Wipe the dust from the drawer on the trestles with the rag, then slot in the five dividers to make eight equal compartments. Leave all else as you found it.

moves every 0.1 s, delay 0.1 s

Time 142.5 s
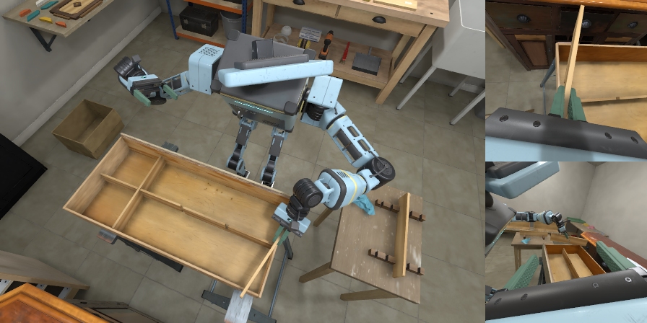C559 R441663409573507432440457432110e403727484 L536718302463579451420500560008e628693352

L454500528
L455500530
L456501531500500501500
L457500531
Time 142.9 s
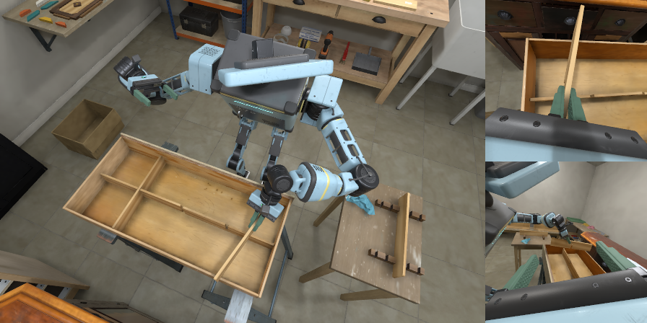C559 R441663409573507432440457432110e404727484 L516718315463579451420500560008e611694346

L459500530500499500500e459498492
L463500527
L476500517
L490500507
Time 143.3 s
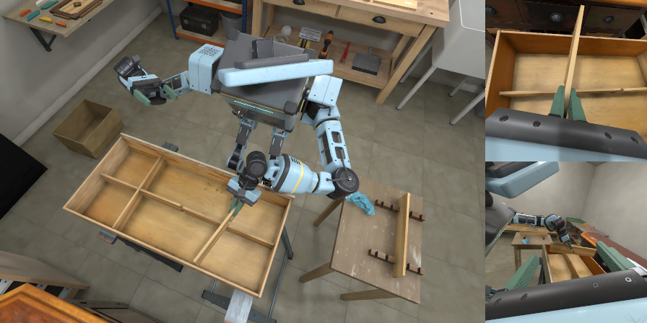C559 R441663409573507432440457432110e404727484 L501718326464579450419500559008e596693343

L498499502
hold
hold
hold
L500509502499501500500
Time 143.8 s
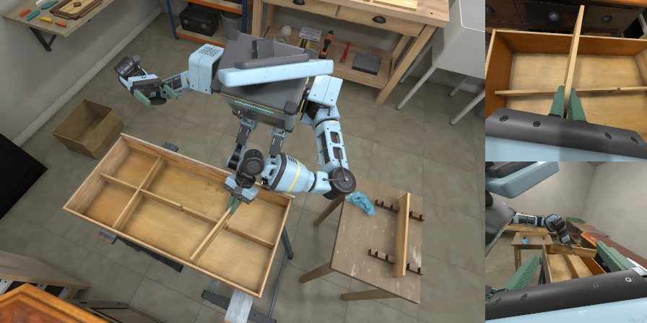C559 R441663409573507432440457432110e404727484 L500718326464579451420500559008e595693343

L500518503
L500521502500501500500
L500518500
L500514500500498500500
